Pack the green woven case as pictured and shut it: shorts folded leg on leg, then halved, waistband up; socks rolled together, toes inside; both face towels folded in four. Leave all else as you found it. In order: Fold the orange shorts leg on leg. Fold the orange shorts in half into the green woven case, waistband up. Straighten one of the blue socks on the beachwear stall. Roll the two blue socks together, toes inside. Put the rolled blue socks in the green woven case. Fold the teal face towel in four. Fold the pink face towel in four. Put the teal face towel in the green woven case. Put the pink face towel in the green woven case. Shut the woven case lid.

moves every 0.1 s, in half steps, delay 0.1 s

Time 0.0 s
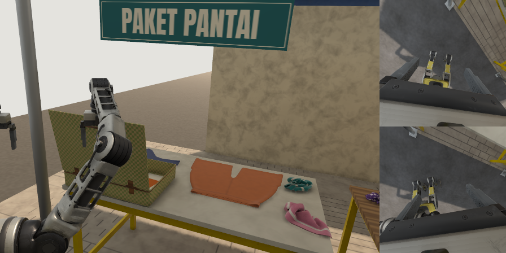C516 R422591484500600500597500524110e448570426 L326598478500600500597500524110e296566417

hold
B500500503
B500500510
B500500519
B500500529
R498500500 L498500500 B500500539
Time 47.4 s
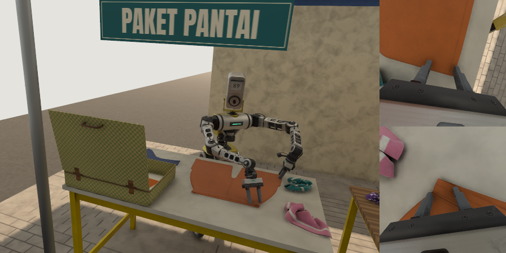C516 R602699573514582444403500476050e546651657 L665699660468594511533500594053e698629721

R500506498502500500490 L500508500500500500490
R500508498500500500490 L500508500500500500490
hold
R500508500502500500503 L500506500500500500503
R500508500502500500495 L500508500500500500495
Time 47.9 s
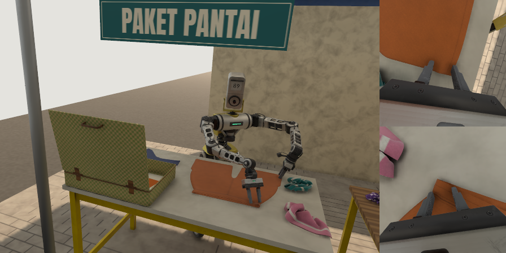C516 R602699573514582444403500476043e546651657 L665699660468594511533500594043e698629721

R498508500502500500490
L500506500500500500490
R500510498500500500503
R500510498500500500495 L500508500500500500495
R500508500502500500490
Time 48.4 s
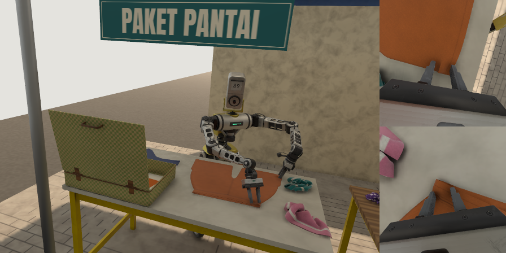C516 R602699573514582444403500476040e546651657 L665699660468594511533500594037e698629721

hold
R500510500502500500503
R500510500502500500495 L500508500500500500492
hold
hold
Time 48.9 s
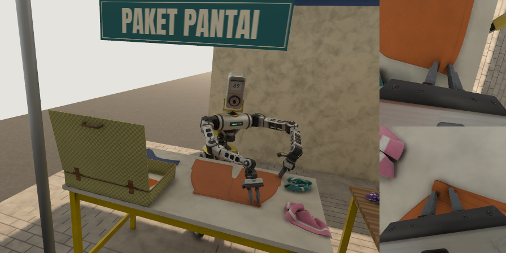C516 R602699573514582444403500475030e546651657 L665699660468594511533500594024e698629721

hold
hold
hold
R500510500500500500492 L500506500500500500494
hold
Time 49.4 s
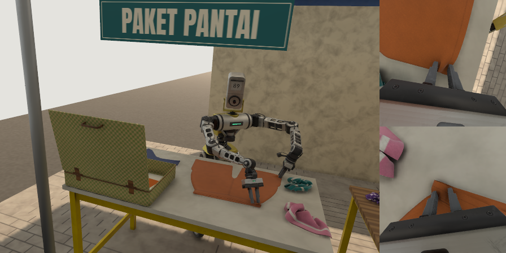C516 R602699573514582444403500475025e547651657 L665699660468594511533500594024e698629721

hold
L500508498
R498510500502500500493 L500508498500500500492
L500508500
R498510498
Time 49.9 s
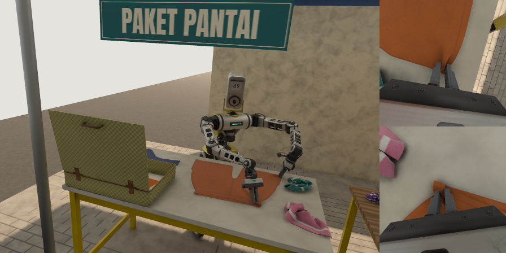C516 R602699573514582444403500475012e546651657 L665699660468594511533500594012e698629721

hold
R498510498502502500496 L502508500500500500496
hold
R498508500
hold
R498510498500500502495
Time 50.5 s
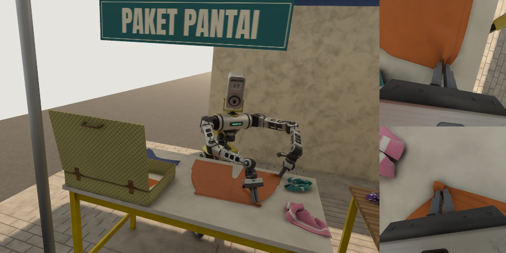C516 R602699573514582444403501476006e546651657 L665699660467594511533500594007e698629722

hold
hold
L500510500
hold
hold
L502508502
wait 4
R498508500
hold
R498510498
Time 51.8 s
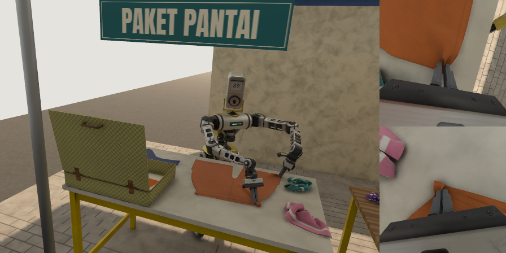C516 R602698573514582444403500476003e546651657 L665699660467594511533501594007e698629722

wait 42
R494504500 L496502502
R490498502 L492492504
R486490501 L486478507502500500495
R484480503 L482466507
R486476503 L478462507
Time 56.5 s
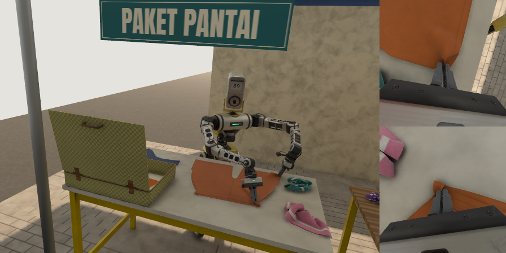C516 R601698573514582445403500476003e544651657 L663697660467594511533500595003e698628722

R486476501500500500500 L478460507
R486476503 L478462509
R486476503 L480462509
R488480503 L482466507e498476502
R490482502 L484472505
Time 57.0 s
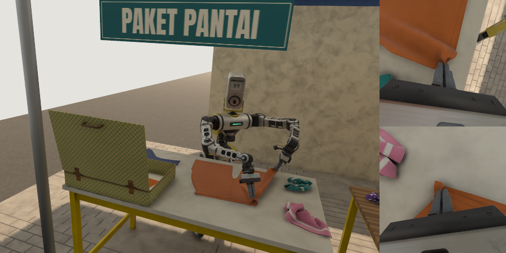C516 R597691575514582445403500476003e539649656 L657687663467594511532500595003e699623723

R492488502 L488480503
R494492502 L492486504
L496492502
hold
hold
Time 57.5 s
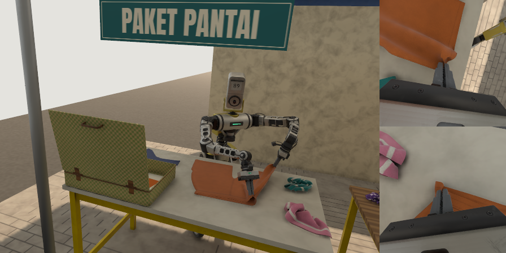C516 R595688575514582445403500476003e536648656 L654682664467594512533500595003e699619723

hold
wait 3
R496496500 L492492504
R490490502 L484482505
R484482503 L476470509
R484478505 L469462511
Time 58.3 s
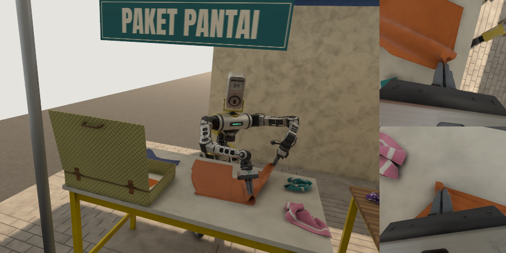C516 R594687575514582445403500476003e535648656 L652679664467594511533500595003e698619724

R482478507 L467460513
R480478507 L465460512e492474500
R480478507 L465460512e490472500
R482478507 L465462512
R480478507 L463462514
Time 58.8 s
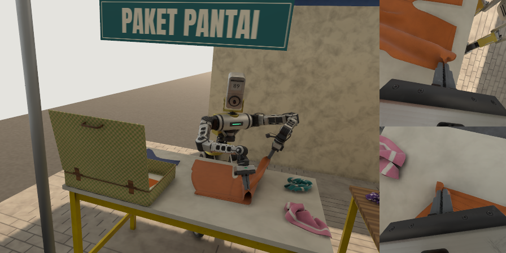C516 R589681577514582445403500476003e529646656 L643668667468594511533500595003e697612724

R480478505 L463462514
R480480505 L463462512
R480480507 L463462512
R478480507 L463464514
R478480507 L461464514e482472495
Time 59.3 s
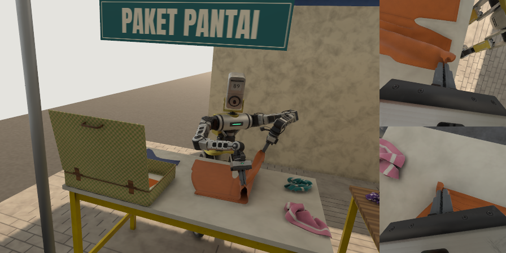C516 R583675579514582445403500476003e524644657 L633658671468594511533500595003e694607723

R480480507500502500500 L461464512
R480480507500504500500 L461464512
R478480509500506500500 L461466514
R476480509500506500500 L461466514502500504500
R476480507500508500500 L459466514
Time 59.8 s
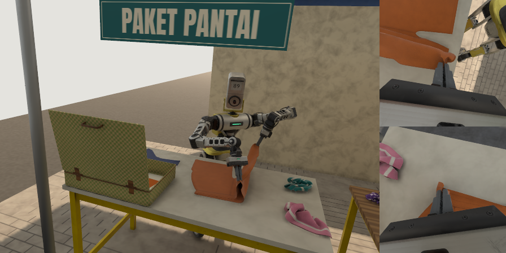C516 R578670582512582444402500479003e519643658 L622649675467594512533500595003e689601722

R476480507500508500500e486486501 L459466514502500504500
R476480507500508500500e484486503 L457466514
R474482509500508500500e484488503 L459468514500500504500
R476482509500508500500 L459468514502500504500
R476482509500508502500 L457468516502500504500
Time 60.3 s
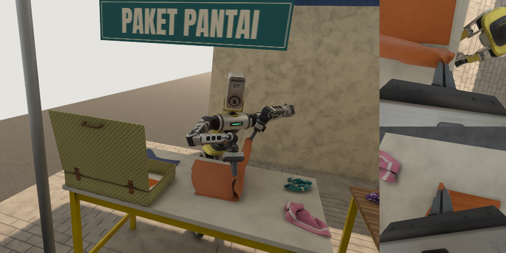C516 R571664584508582443401500486003e514640659 L611640678464593512532500595003e684597720

R476482509500508500500 L455468516502500504500e476480497
R474482507500508500500 L457470514502500504500e478480497
R476484507500508500500 L463472512502500504500e480484497
R482488505500506500500 L469478511
R486490505500506500500 L476484509500500502500
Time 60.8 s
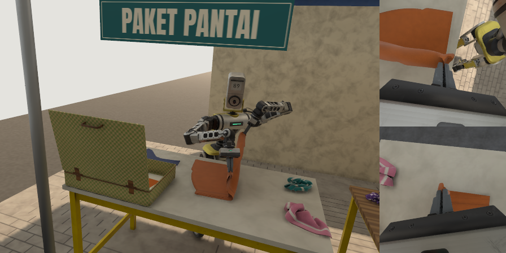C516 R565660586504582443400500493003e510638661 L600632682461591514532499595003e678592719

R490492504 L482488507
R494496502
L498496502
L500498500
hold
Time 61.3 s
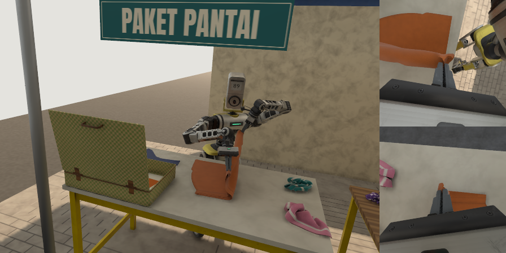C516 R562658587503582443400500495003e508637661 L597630683461591514532500595003e676591718

hold
hold
hold
hold
hold
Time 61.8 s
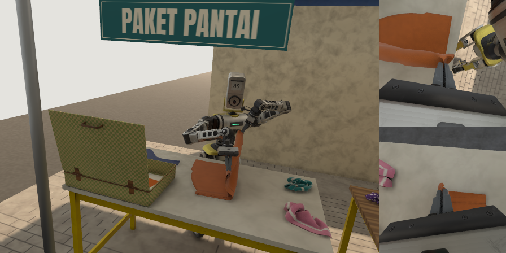C516 R563658587503582443400500495003e508637661 L597630683461591514532500595003e676591718

hold
R502500498
R506500498 L502500502 B500500499
B500500497
R504500500 L504500500 B500500494
R506500498500498500500 L504498500502498502500 B500500493
R512500497 L506498502 B500500491
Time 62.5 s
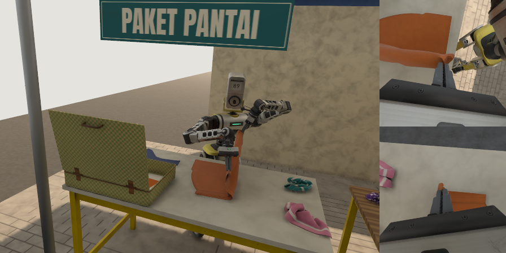C516 R562658587503582443400500495003e508637662 L597630683461591514533500594003e676591718

R518500497500498500500 L508500502500498500500 B500500490
R520500497500498500500 L510500502500498500500 B500500488
R524500497498496500500 L512500503500496500500 B500500487
R528500495498494500500 L512500503500494500500 B500500485
R532500495500494502500 L514498503500494500500 B500500483
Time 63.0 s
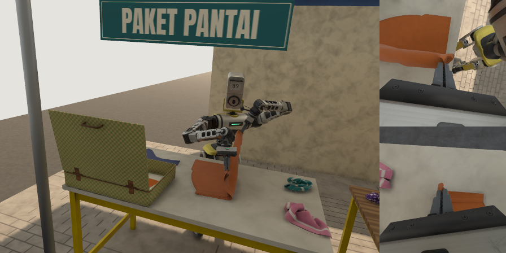C516 R560658587502582443400500497003e508637663 L596630683460591515534500594003e677591715

R536500494500494500500 L516498503500494500500 B500500482
R540500494500494500500 L520500503500494500500 B500500481
R542500494500494500500 L520500503500494500500 B500500480
R546500494500494500500 L522498503500494500500e517494517 B500500479
R548500492498492500500 L522498503500492500500 B500500478
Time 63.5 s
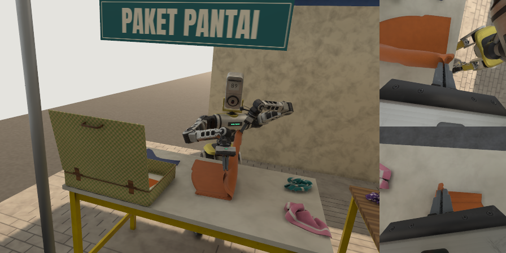C516 R558659587501582443400500498003e508637666 L595630683460591515535500594003e678592712

R550498492498492500500 L524500505500492500500 B500500477
R552498492500492500500 L524500505502492500500 B500500477
R556500491500492500500 L526500503502492500500 B500500476
R558502491500490500500 L526500503500490500500 B500500476
R558500493500490500500 L526500503500490500500 B500500475
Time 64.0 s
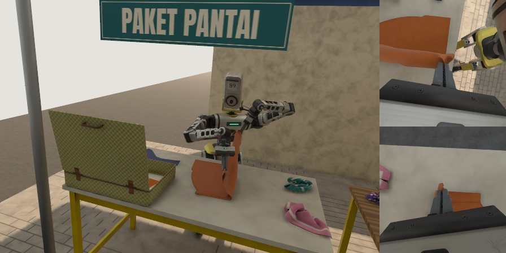C516 R557658587501582443400500498003e510637669 L595630683461591516536500593003e679591708

R558498493498490500500e539492488 L526498505500490500500 B500500475
R558500491498490500500e539488488 L528498505500490500500 B500500476
R560500491500490500500 L528500505500490500500 B500500476
R560500491500490500500 L528500503500492498500 B500500476
R558500491500490500500 L526500503502492498500 B500500476
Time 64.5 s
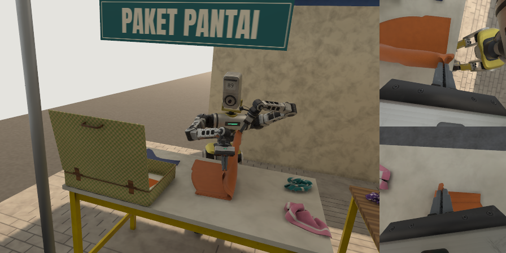C516 R557659587501582443400500498003e513635672 L595630683460591515535500594003e682592704

R558500491500492500500 L526500505502490500500e523500521 B500500477
R558498491498492500500 L528500505500490500500 B500500478
R556498493498490500500 L528498505500492500500 B500500479
R554500492500490500500 L524498503500492500500 B500500480
R552500492500492500500 L522498503500492500500 B500500481
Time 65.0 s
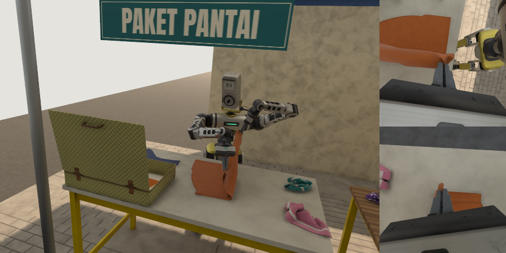C516 R558658587501582443400500497003e517633675 L595630683461591515535500594003e683593701

R550500492500494500500 L524500503500492500500 B500500482
R546500492500494500500 L522500503500492500500 B500500483
R544500494498492500500 L520500503500494500500 B500500485
R540498494498492500500 L518498503500494500500 B500500487
R536500494500494500500 L518498505502494500500 B500500488
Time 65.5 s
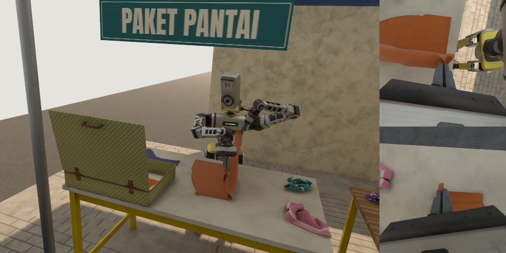C516 R560658587502582443400500497003e522632678 L596630683461591514535500594003e685594698

R534500496500496500500 L516500503502494500500 B500500489
R530500497500496500500 L514500503500496500500 B500500491
R526500495500496500500 L512500503500496500500 B500500493
R522500497500496500500 L510498502500496500500e509496512 B500500495
R518500497 L508500502 B500500496
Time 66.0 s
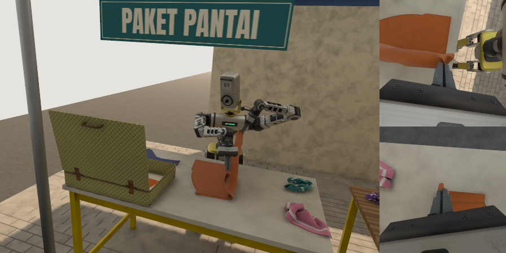C516 R562658587503582443400500495003e527630680 L597630683460591514533500594003e686596697

R514500499498498500500 L506498502500498500500
R510500498 L506500500
R508500498 L504500500500498500500
R506498498500498500500
hold
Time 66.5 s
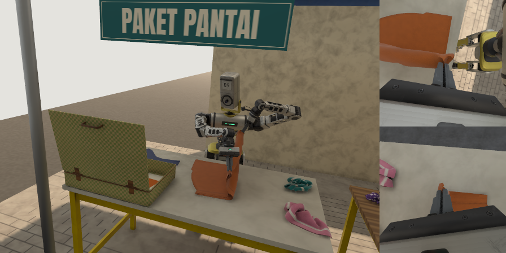C516 R564659586504582443400500494003e530630680 L598630683460591514532500595003e687595698

hold
R500500500
hold
hold
hold
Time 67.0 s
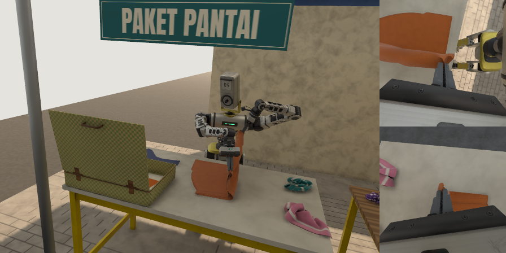C516 R565658586504582443400500493003e530630680 L598630683460591513532500595003e687595698

hold
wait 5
R494502502500502500500 L490504504
R488506503500504500500 L476508509502500502500
R480510505500506500500 L461514514502500504500
R478512507500508500500 L453520516502500506500
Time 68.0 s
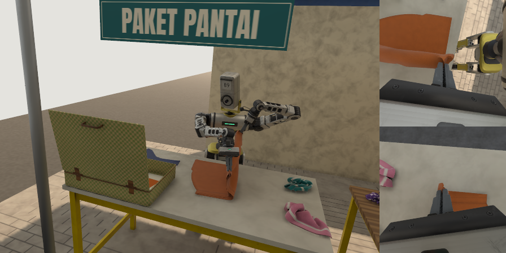C516 R563659587503582443400500495003e529630680 L594631684460590514531499595003e686595697

R476512509500508500500 L451522518502502508500
R476514509500508500500 L449522518502502508500e473492483
R476514507500508500500 L451524518502500506500e471490485
R476514507500508500500 L451524518502500506500e469494483
R476514507500508500500 L453526516504500508500e469500481
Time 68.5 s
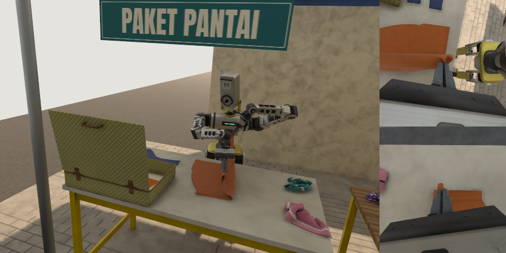C516 R556663589499582443400500502003e522634681 L581638689455588515532500595003e678593692

R476516507500508500500 L453528516
R476516507500510500500 L453528516502502506500
R476516507500510500500 L455528516502502508500
R478516507500508500500 L457528516502500508500
R476518507500508500500 L457530516502500506500e465498484
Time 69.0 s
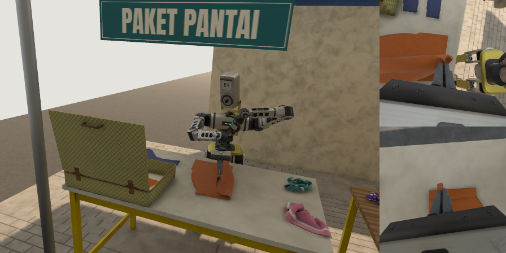C516 R550667591494582443401501511003e516638682 L569646693450585518533500594003e669593686

R476518507500508500500 L457532516502500506500e461498484
R478518507500508502500 L459532516502500506500e463502484
R480518507 L461534514502502504500e459502486
R480520507500502500500 L461534514
R478520505 L463536512
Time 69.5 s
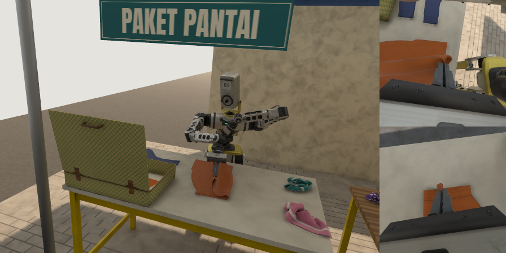C516 R544672593491582444401500516003e511641683 L557654697446582519534500594003e658593682

R480520505 L465540512
R480520505 L467542513
R480522505 L467542513
R478522505 L467542513e448498498
R480524505 L467544513
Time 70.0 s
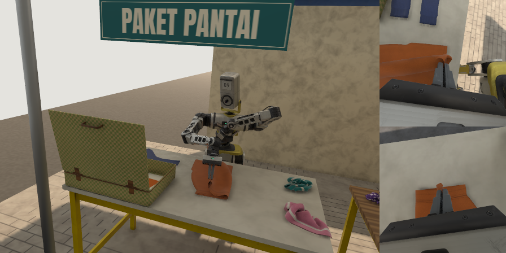C516 R538678595491582444401500516003e506645685 L548665701446582519534500594003e645594679

R480524505 L467546513
R482524503 L467546511
R480524505 L467544513
R480524505 L467544513
R478522505 L465542512
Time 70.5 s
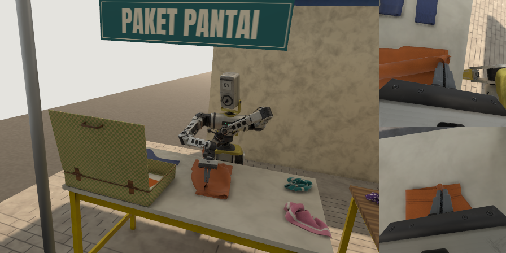C516 R533684596491582444401500516003e501649688 L539678704446582519534500594003e631596679

R478524505e481506511 L463540514e439506511
R480522505 L463540514e439506515
R478520507 L463538514e443512513
R482518505 L467534515e454516510
R484516503 L471528513e462516508
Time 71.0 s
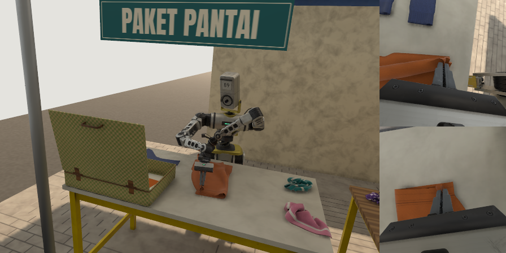C516 R527690598491582444401500516003e496651691 L529688707446582519533500594003e615598681

R488512503 L477520511e472516505
R490508502 L484514509e482516501
L492508506e492512500
L496502504e498506498
Le500504498
